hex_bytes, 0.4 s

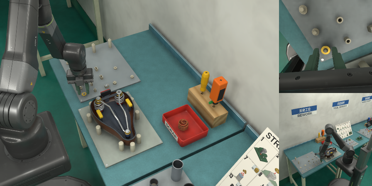R -273 976 966, 0 100 0, 100 0 9, 28. Base. Camera 1002, -1 72 70, 100 1 0

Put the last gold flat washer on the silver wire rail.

7FA7FB852800800800BE1800800800
